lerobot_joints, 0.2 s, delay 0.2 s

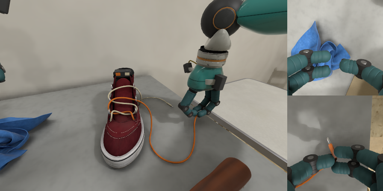R joints 64 59 -63 103 74 -83 137, 445 -224 829, 1 -1 -100, 17 -98 1, 0, tips 0 -10 130, 12 7 132, -12 2 130. L joints 114 68 -107 118 94 -61 96, 440 193 962, 16 -2 -99, -88 -45 -14, 11, tips 0 14 129, 12 -14 131, -12 -13 131. Torso joints 479. Base. Head -12 30. Camera 197 -19 1058, 85 -18 -50, -21 -98 0
{"right_j1.pos": 63.9, "right_j2.pos": 58.5, "right_j3.pos": -63.1, "right_j4.pos": 103.4, "right_j5.pos": 74.2, "right_j6.pos": -83.4, "right_j7.pos": 137.1, "right_grip.pos": 0, "right_thumb_x.pos": 0.0, "right_thumb_y.pos": -9.5, "right_thumb_z.pos": 130.0, "right_index_x.pos": 11.5, "right_index_y.pos": 6.7, "right_index_z.pos": 131.7, "right_middle_x.pos": -11.5, "right_middle_y.pos": 2.0, "right_middle_z.pos": 129.6, "left_j1.pos": 113.5, "left_j2.pos": 68.2, "left_j3.pos": -107.0, "left_j4.pos": 117.6, "left_j5.pos": 93.6, "left_j6.pos": -61.0, "left_j7.pos": 96.3, "left_grip.pos": 9, "left_thumb_x.pos": 0.0, "left_thumb_y.pos": 14.4, "left_thumb_z.pos": 129.4, "left_index_x.pos": 11.5, "left_index_y.pos": -13.8, "left_index_z.pos": 130.9, "left_middle_x.pos": -11.5, "left_middle_y.pos": -13.4, "left_middle_z.pos": 130.7, "t1.pos": 479.4, "forward.pos": 0.0, "left.pos": 0.0, "turn_left.pos": 0.0, "pan.pos": -12.0, "tilt.pos": 30.1}

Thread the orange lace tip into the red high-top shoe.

{"right_j1.pos": 71.0, "right_j2.pos": 63.2, "right_j3.pos": -57.1, "right_j4.pos": 103.6, "right_j5.pos": 84.0, "right_j6.pos": -92.2, "right_j7.pos": 134.0, "right_grip.pos": 0, "right_thumb_x.pos": 0.0, "right_thumb_y.pos": -4.6, "right_thumb_z.pos": 126.8, "right_index_x.pos": 11.5, "right_index_y.pos": 1.6, "right_index_z.pos": 129.2, "right_middle_x.pos": -11.5, "right_middle_y.pos": 1.2, "right_middle_z.pos": 129.0, "left_j1.pos": 113.5, "left_j2.pos": 68.1, "left_j3.pos": -107.1, "left_j4.pos": 117.6, "left_j5.pos": 93.6, "left_j6.pos": -60.9, "left_j7.pos": 96.3, "left_grip.pos": 9, "left_thumb_x.pos": 0.0, "left_thumb_y.pos": 14.4, "left_thumb_z.pos": 129.4, "left_index_x.pos": 11.5, "left_index_y.pos": -13.7, "left_index_z.pos": 131.0, "left_middle_x.pos": -11.5, "left_middle_y.pos": -13.6, "left_middle_z.pos": 130.7, "t1.pos": 479.5, "forward.pos": 0.0, "left.pos": 0.0, "turn_left.pos": 0.0, "pan.pos": -12.0, "tilt.pos": 30.2}
